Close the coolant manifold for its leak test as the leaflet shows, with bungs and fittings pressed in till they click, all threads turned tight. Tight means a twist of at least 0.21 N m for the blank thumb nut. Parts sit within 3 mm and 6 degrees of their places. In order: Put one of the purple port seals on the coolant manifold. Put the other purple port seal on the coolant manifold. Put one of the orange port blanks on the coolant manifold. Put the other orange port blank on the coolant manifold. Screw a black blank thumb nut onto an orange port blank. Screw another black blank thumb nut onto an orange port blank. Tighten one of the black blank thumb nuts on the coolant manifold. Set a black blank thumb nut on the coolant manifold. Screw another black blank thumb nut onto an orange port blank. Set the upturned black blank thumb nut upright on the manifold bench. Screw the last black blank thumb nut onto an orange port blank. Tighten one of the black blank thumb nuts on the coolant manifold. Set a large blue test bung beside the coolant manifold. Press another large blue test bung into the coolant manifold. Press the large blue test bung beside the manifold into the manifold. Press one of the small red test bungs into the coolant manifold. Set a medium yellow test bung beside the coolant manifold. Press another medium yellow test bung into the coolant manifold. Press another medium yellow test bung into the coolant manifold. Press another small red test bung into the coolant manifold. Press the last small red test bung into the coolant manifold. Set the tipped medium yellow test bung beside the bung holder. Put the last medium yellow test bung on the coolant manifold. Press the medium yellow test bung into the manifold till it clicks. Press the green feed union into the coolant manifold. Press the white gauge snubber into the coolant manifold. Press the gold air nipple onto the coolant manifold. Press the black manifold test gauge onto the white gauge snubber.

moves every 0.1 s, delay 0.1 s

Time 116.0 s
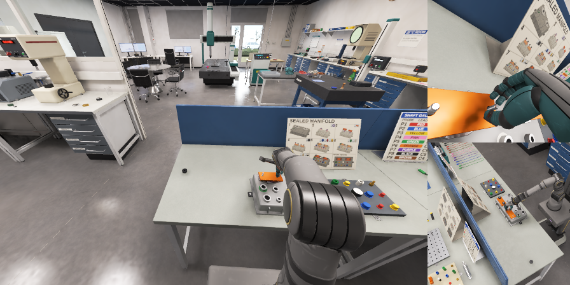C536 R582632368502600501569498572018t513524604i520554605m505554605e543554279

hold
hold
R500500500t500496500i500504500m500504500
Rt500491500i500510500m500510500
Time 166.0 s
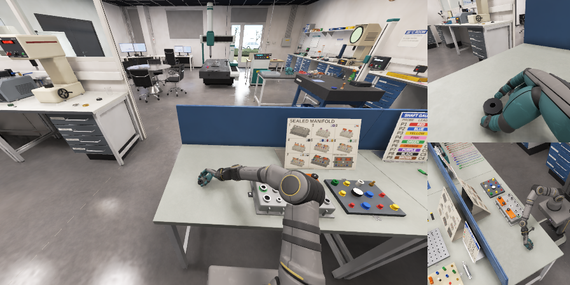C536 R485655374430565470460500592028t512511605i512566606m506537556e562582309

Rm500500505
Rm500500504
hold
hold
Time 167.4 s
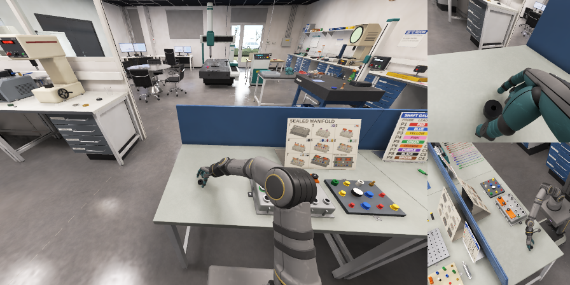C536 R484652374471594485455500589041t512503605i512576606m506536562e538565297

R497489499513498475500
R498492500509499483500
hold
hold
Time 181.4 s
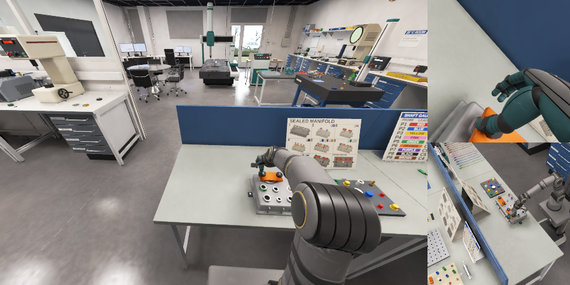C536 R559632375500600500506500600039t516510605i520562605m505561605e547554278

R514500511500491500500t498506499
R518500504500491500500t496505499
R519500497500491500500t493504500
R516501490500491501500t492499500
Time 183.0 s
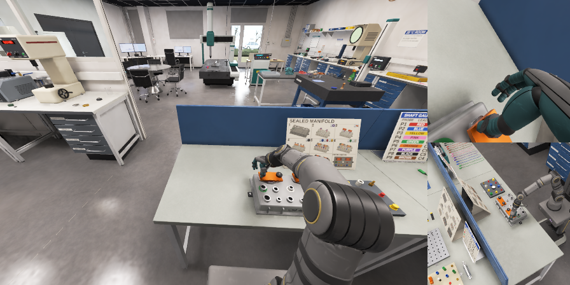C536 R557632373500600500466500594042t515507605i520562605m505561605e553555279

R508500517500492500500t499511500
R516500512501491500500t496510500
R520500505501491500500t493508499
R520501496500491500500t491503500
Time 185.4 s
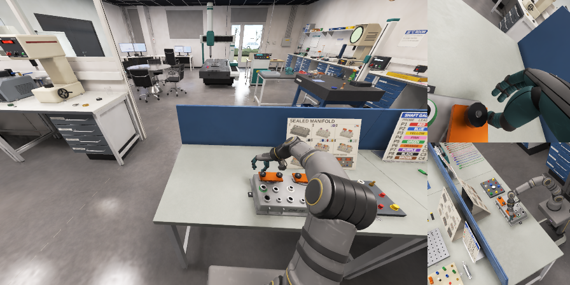C536 R560632375500600500419500559026t509523603i520562605m505561605e563563290

R502501482500492500500t502489501
Rt505492501
Rt507496501
Rt505501501
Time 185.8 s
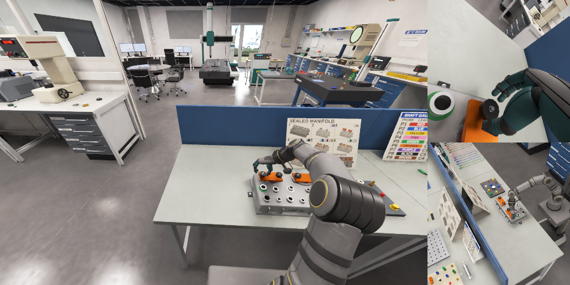C536 R561633370500600501415500552038t510511604i520562605m505561605e563562288

Rt502505500
Rt501506500
Rt500506500
R497500498t500506500
R492500495t500506499
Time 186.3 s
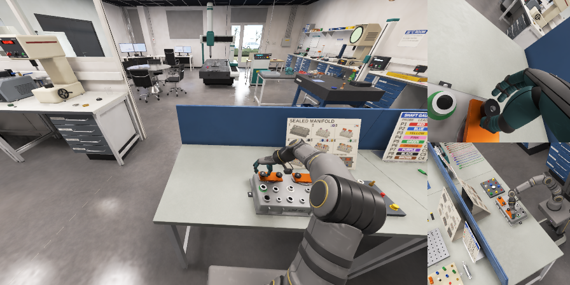C536 R561633370500600500415500552035t512513605i520562605m505561605e563562288

R487500495t501506499
R482500496t502507499
R481500502t503509499
R481500508t502511499
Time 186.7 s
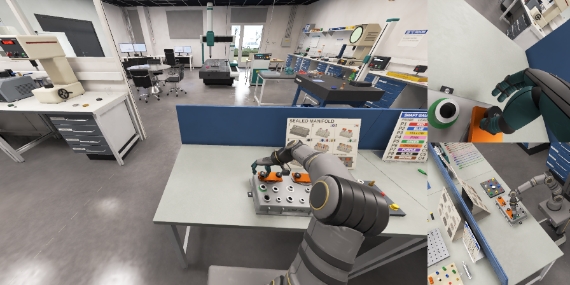C536 R558633368500600500415500552037t513511605i520562605m505561605e562560286

R486500515t500512499
R493500520t498511499
R503500520t496507499
R511500518t495503499
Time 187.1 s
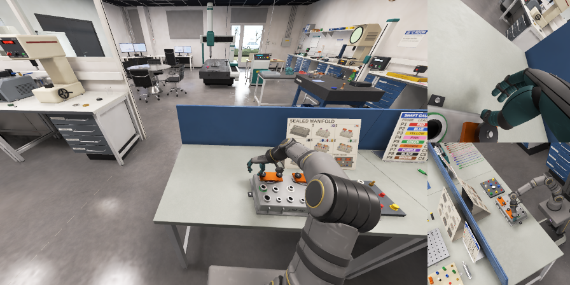C536 R554633372500600500415500552026t516523604i520562605m505561605e561561288

R516500510t497497500
R519500503t498493501
R517500495t499493501
R515501489t500491501
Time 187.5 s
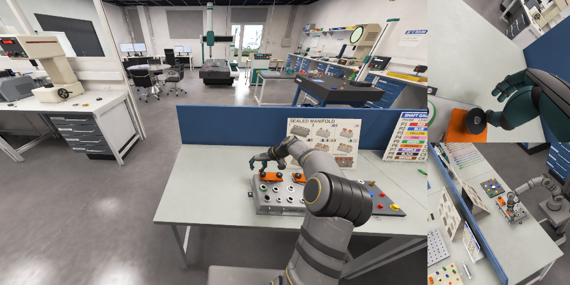C536 R558633376500600500415500552024t512525603i520562605m505561605e563564291

R511501484t502489502
R505501482t503489502
R501500484t506491502
Rt507495501
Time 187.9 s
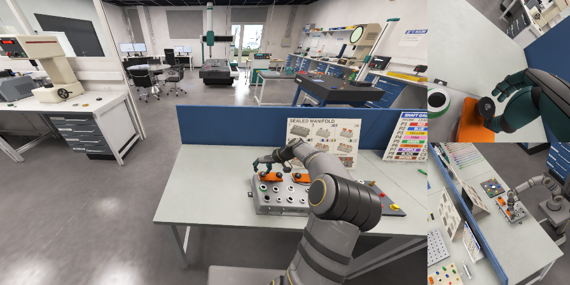C536 R561633371500600501415500552036t509513605i520562605m505561605e564562288

Rt507499500
Rt502503499
Rt499505499
Rt498505500
R500500500t498505500
Rt498505500
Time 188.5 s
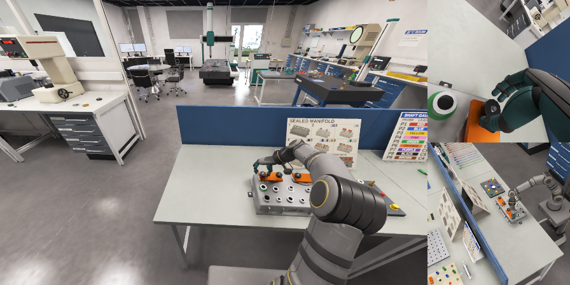C536 R561633370500600500415500552035t514514605i520562605m505561605e563562288

R498500495t498506499
R494500487
R487500486t499506499
R479499491
R476500503
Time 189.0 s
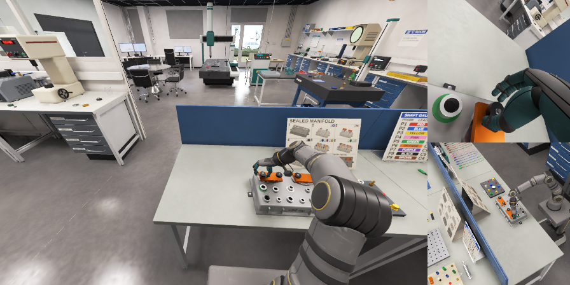C536 R560633367500600501415500552032t511517604i520562605m505561605e562560285

R477500514t501499500
R485500522
R494500527t501497500
R505500527
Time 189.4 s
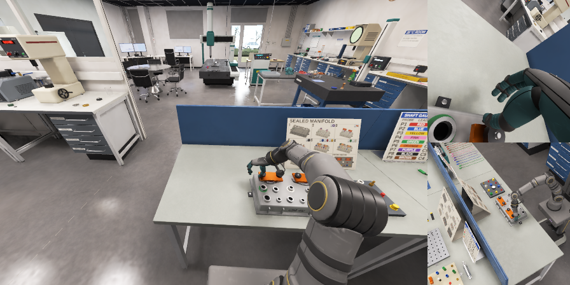C536 R553633369500600500415500552030t512519604i520562605m505561605e561560286

R515500523
R521500512
R523500500t499499501
R520500490
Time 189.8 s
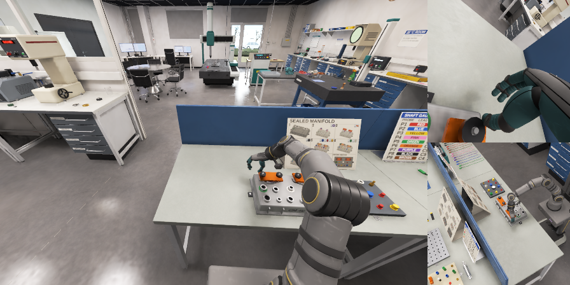C536 R556633377500600500415500552031t513518604i520562605m505561605e563565292

R516500485
R510500482t502495501
R505500481t503494501
R501500484t506495501
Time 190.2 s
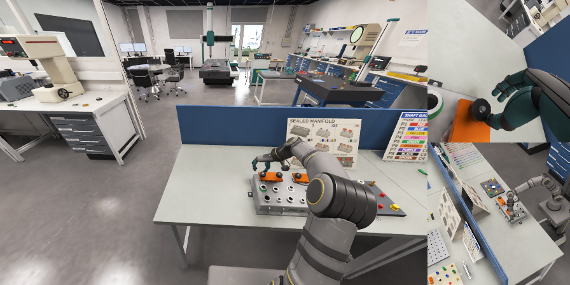C536 R561633373500600501415500552029t508520604i520562605m505561605e564564290

Rt507497500
Rt508500500
hold
Rt503503499
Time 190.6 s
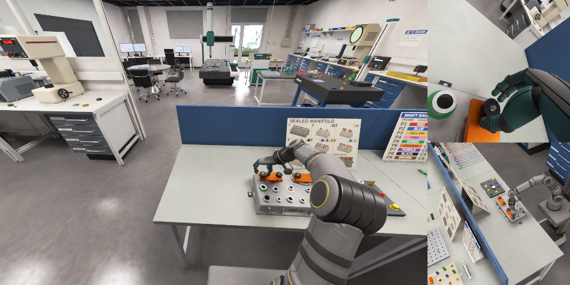C536 R561633370500600501415500552036t514513605i520562605m505561605e564562288

hold
Rt500504499
Rt499501500i500498500m500499500
R501500499t498500500i500495500m500495500
R504500497t498500500i500495500
R506500497i500494500m500495500
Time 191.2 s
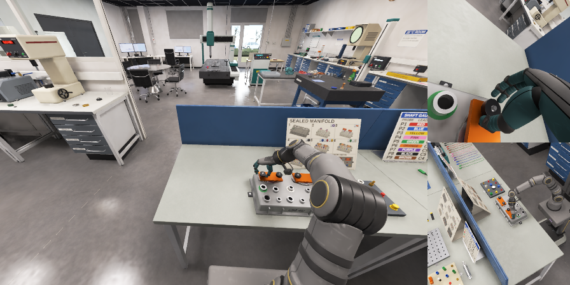C536 R561633370500600500415500552032t514514604i520559605m505559605e564562287

Ri500495500m500495500
R503500499500502500500t500508499i499497499m500497499
R502500499500505500500t501521496i498491497m500492497
R502500499500516500500t503533489i498484494m500486493
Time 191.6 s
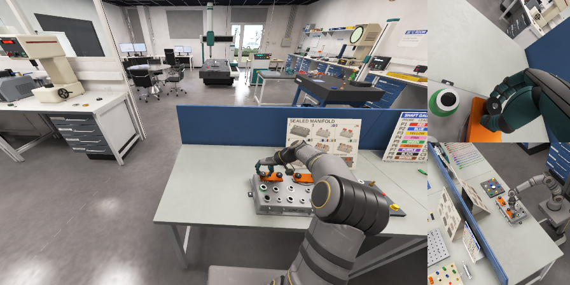C536 R563633369500600501416500554023t513520604i520555605m505555605e564561287

R501500499500530500500t503534485i497481492m499483491
R501500500500547500500
R501500500500560500500t504534485i496479492m500480491
R501500500500563500500m501481492
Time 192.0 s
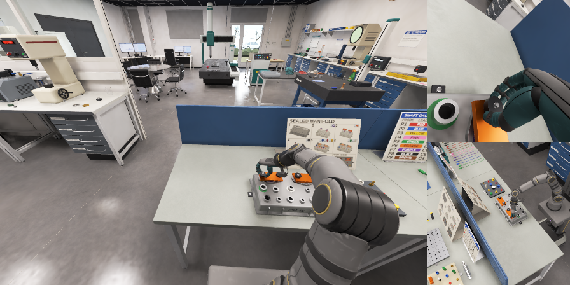C536 R562633369500600500438500578020t513522604i519555605m503554604e560558283

R501500500500559500500t504533485m501482492
R502500499500554500500t503532486m502483492e469491485
R502500500500550500500t502528488i499480492m505486493
R501500499500548500500t501526490i499482494m504487494e471498497
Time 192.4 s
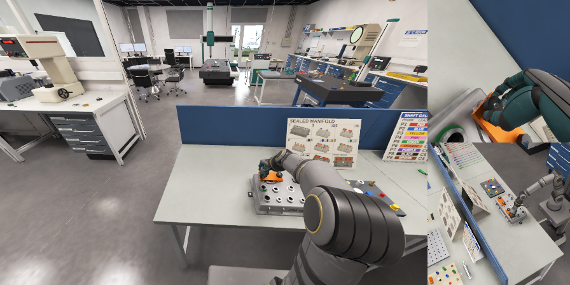C536 R563633369500600499498501600019t514522604i519555606m502553605e550553275

R500501499501546500500t501524491i498484494m501487494
R499501499500549499500t503522493i497484495m499488495
R500500500500556499500t506519494i497486495m499488495
R501500500500560498500t508517495m500487495e466511523
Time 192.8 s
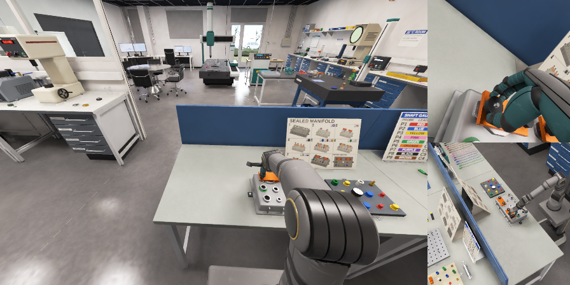C536 R562633369498600499555501583020t508522603i521554605m505556605e540553275

R501500500500557498500t509517495i497487496
R501499499500550497500t510520494i497487496m499486495
R500499499499540498500
R500500499499532499500
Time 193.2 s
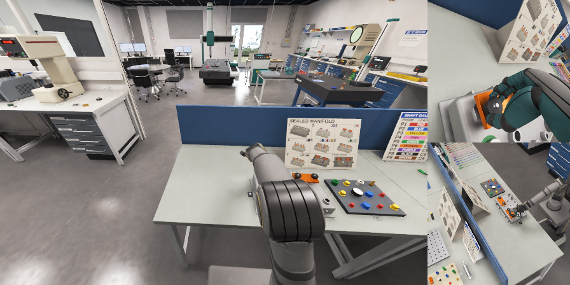C536 R563633369499600501589500545020t507522604i521553605m506555605e532556281

R500500499499524499500t512520494m499488495
R499500499499518500500t513518495i497489496
Rt514518495m499489495
Rt515517495
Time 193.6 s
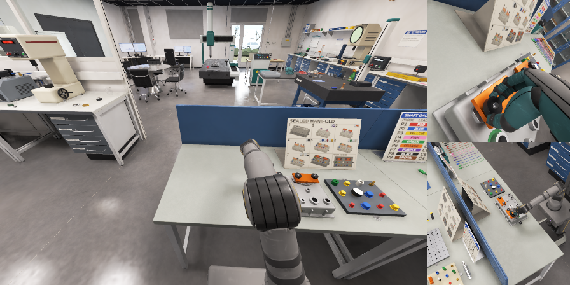C536 R563633369500600500598500520020t507522603i521553605m506555605e528560287

hold
R499500500
hold
Rt511515496i497490497m499491496
Rt506506499i499496499m499496499
Rt500499500i500501500m500501500
R499499500
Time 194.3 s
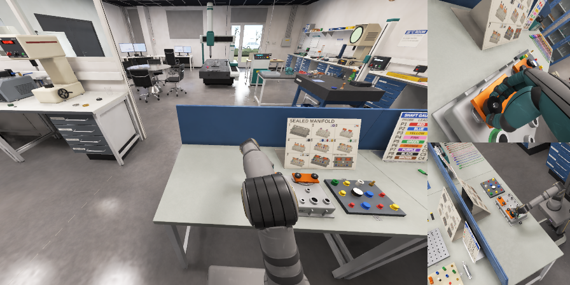C536 R563633369500600500598500518020t508521604i521554606m506555605e528560288

R500498500t501498500i500501500m500501500
R501491500t501498500i500502500m500501500
R503483501500498500500t501495500i500504500m500504500
R516474507500490500500t502492500i499510499m500509499
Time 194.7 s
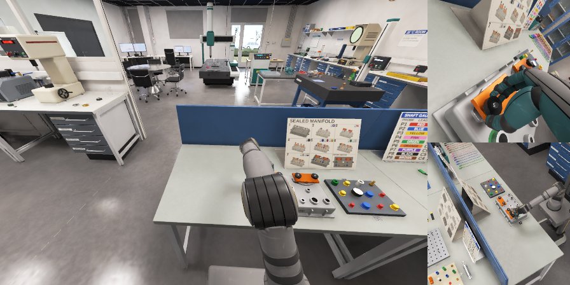C536 R563633369500600500599500517025t508519604i521557606m506558606e528560288

R533470514500479500500t503494500
R546480510500469500500t503497501i499505500m500504500
R550495501500463499500t503500501
R543508490500466499500
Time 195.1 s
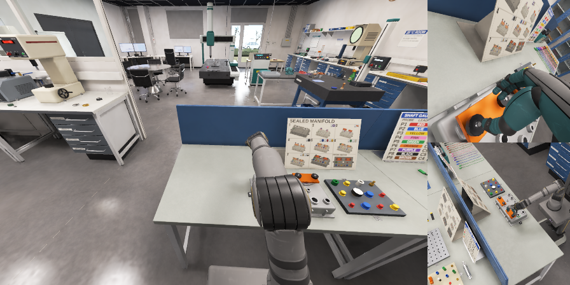C536 R570625372500600500594501534041t511512604i520566605m506566605e533558286

R532514485501472499500m499500500
R519517488501483500500
R510519493
R504517497500497500500
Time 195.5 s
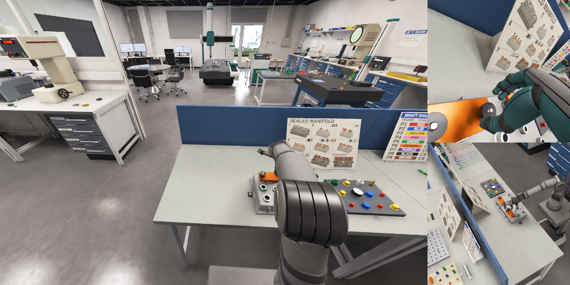C536 R582628369500600500578500563040t512513605i520566606m505566605e540554280

R501515499
hold
hold
hold
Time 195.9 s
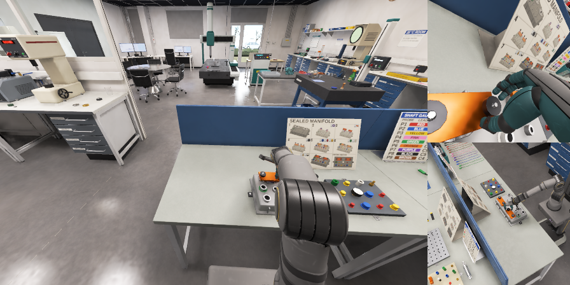C536 R583633368501600500576500565040t512513605i520566606m505566605e540555281

hold
Rt500502500i500498500m500498500
Rt500508500i500492500m500493500
Rt500512500i500488500m500488500
R501500500500501500500t501510498i499495499m500495499
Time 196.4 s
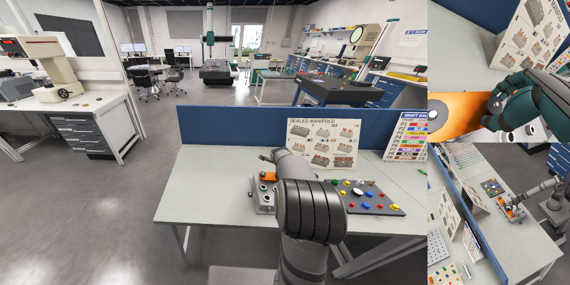C536 R583633368501600500576500565031t512517605i520561606m505561605e540555281

R501500500500503500500t500501500i500498500m500499500
R501500500500507500500t501510497i499493498m500495498
R501500500500519500500t502525492i498485496m500487495
R501500500500533500500t504537483i497480493m499481492
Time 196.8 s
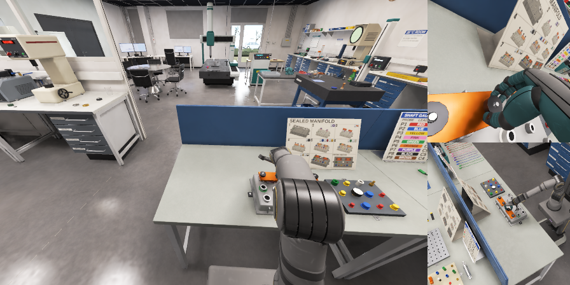C536 R583633368500600500579500562022t513521604i520556605m505557605e539555281

R501500500500548500500t505537482i497480493m499482492
R501500499500558500500m499481492
R501500498500558500500t509536482m500481491
R501500498500552500500t510534484i498483494m500481492
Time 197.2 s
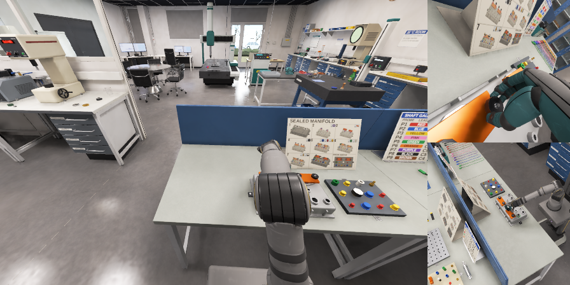C536 R583633368500600500600500508019t507524604i520554605m504557605e532562292

R501500498499541500500t511530487i497485494m500483493
R501500498499533500500t512526490i497487496m500486495
R501500498499525500500t513522492i497490496m500488495
R500500497500519500500t513519494i497491497m500489496
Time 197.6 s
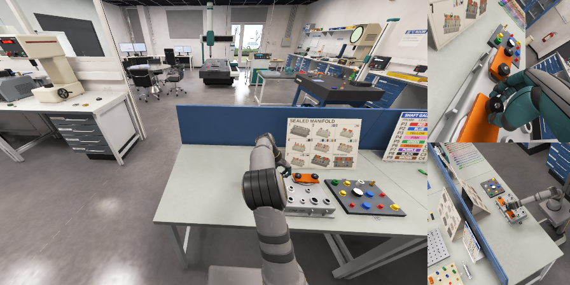C536 R583633368500600500595500468019t506524604i522554605m505557605e531570301

R500500498500512500500t514517495i497491497m500490496
Rt513516495m500492497
Rt513517495i497490497
Rt514518494i497489497
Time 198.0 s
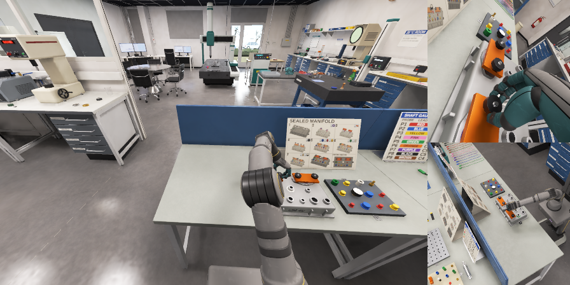C536 R583633368501600500591499459019t507523604i521555605m505555605e531572303

Rt514522492i497487496m499490496
Rt515523492
R501500501500505501500t515524491i497486495m500489496
R501499501500512501500m500490496
R501500501500519500500i496486495
R501500501500523500500t516523491
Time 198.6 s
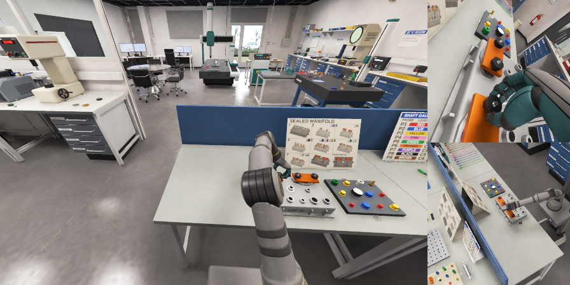C536 R583633367500600500589500455018t508524604i522555605m505555605e532573304

R501500501500520500500
R501500501500514500500
Rt516522492i497487496m500491497
hold
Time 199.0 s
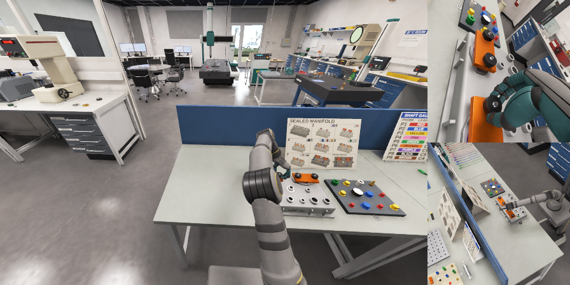C536 R583633367500600499578499438019t508523604i520555605m505555605e534578308

hold
Rt515521492
Rt512516495i498490497m499493497
Rt504505499i499497499m500498499
Rt500499500i500501500m500501500
R501499501t501499500i500501500m500501500
R501497501500500501500t502498500i500502500m500502500
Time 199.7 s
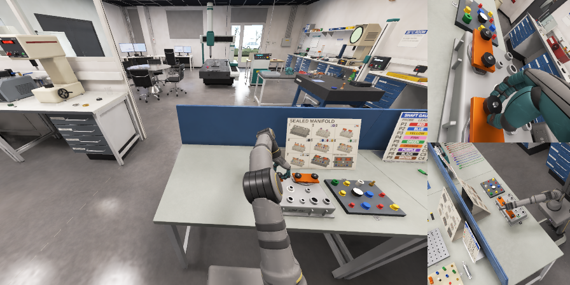C536 R583633368501600500577499436023t506521604i520557606m506557605e535578309

R502490500t502498500i500502500m500502500
R505483500500498500500t502494500i500506500m500505500
R521476499500489500500t504489500i500510500m500510500
R540475500500479500500t505491501i500508500m500508500
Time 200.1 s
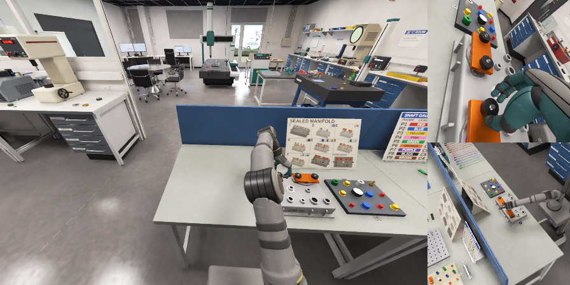C536 R583630368500600499577500437031t508517604i520561606m506561605e535578309

R560478499500469500500t503495501
R570484498500462500500t502500500
R566489496500458500500
R554494494500456500500
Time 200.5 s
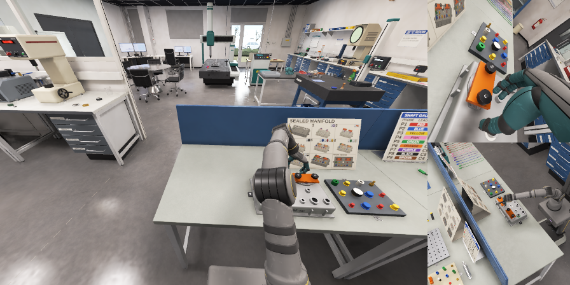C536 R601624367500600499594500465044t512511604i520567606m506567605e540572305

R533497490501455499500
R511501487501455499500
R487504482501455499500
R466508479501455500500
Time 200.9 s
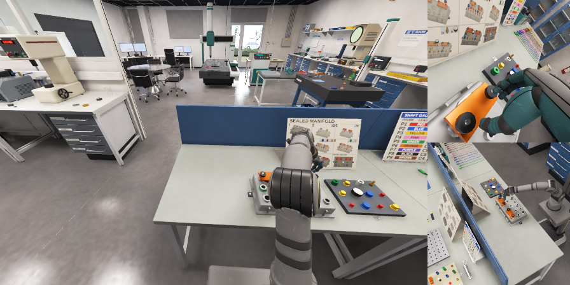C536 R612623364500600499599500514043t513512604i520567606m506567605e544563295

R447510476500455500500
R435512474500456500500
R430513474500458500500
R434515475500462501500
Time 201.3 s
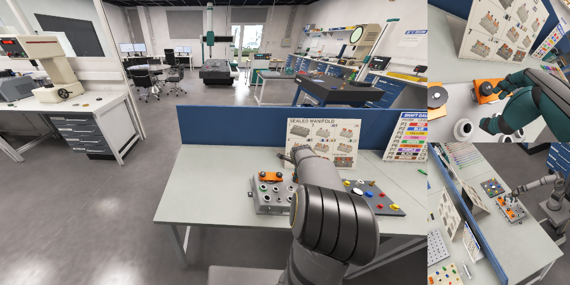C536 R593626356501600500577499564043t513512604i520567606m506567605e545551270

R450517481499471501500
R468519488499481501500
R484515494
hold
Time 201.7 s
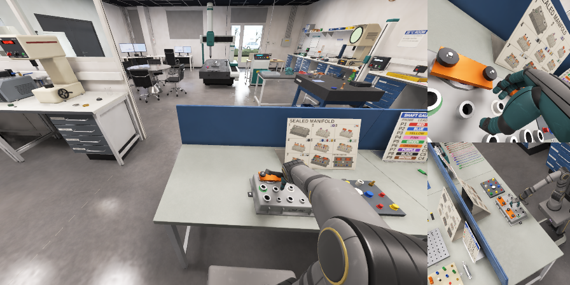C536 R580631351501600500558499581043t513512604i520567606m506567605e547550261

hold
hold
hold
hold
B499495500
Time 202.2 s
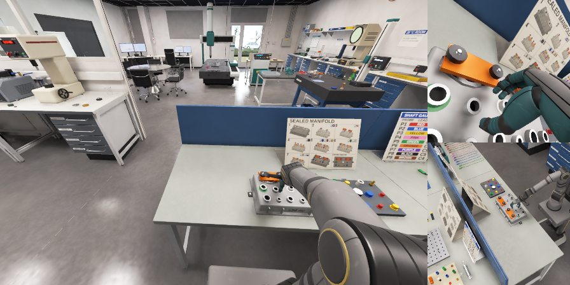C536 R579633351500600500557500582043t513512604i520567606m506567605e547550261

B496487500
B494476500
B491466500
B489457499
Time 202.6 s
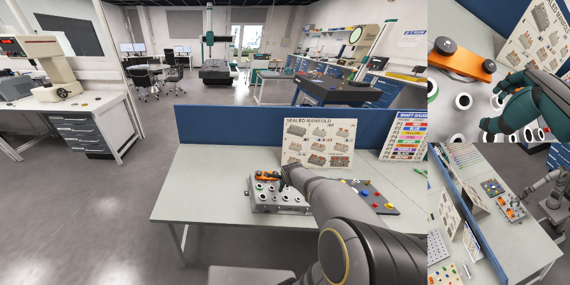C536 R579633351501600500557500582043t513512604i520567606m506567605e546550261

B487450499
B485443500
B484437500
B483433499
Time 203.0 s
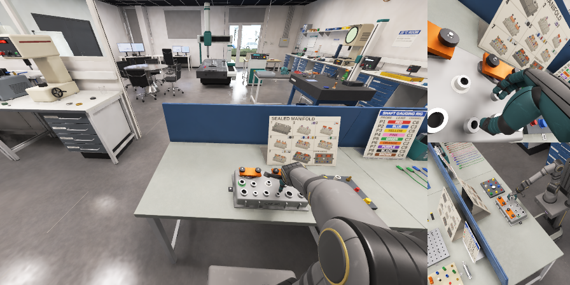C536 R579633351500600500557500582043t513512604i520567606m506567605e547550261

B482431499
B481429500
B481430500
B482432499
